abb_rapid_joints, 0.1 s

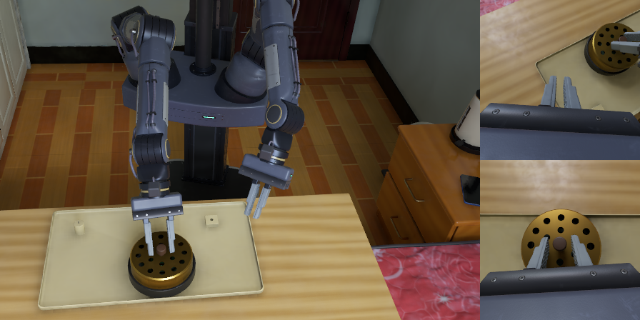R joints -33 76 -36 50 30 28 162, 744 54 843, 58 23 -78, 37 -93 0, 36. L joints -18 43 -39 83 46 30 117, 662 247 919, 57 -18 -80, -30 -95 0, 11. Torso joints 461. Base. Camera 1510 275 1798, -76 -6 -65, -14 99 7
T_ROB_R: MoveAbsJ [-33.4,76.4,-36.0,50.3,29.7,27.9,162.2], vmax, fine, tool0;
T_ROB_R: g_MoveTo 35.9;
T_ROB_L: MoveAbsJ [-18.0,42.6,-38.6,83.3,46.2,30.3,117.2], vmax, fine, tool0;
T_ROB_L: g_MoveTo 11.0;
Set_torso [460.8];
Set_base [0.0,0.0,0.0];

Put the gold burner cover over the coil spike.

T_ROB_R: MoveAbsJ [-33.7,75.9,-36.2,50.7,29.7,28.0,162.3], vmax, fine, tool0;
Set_base [-0.1,0.0,0.0];
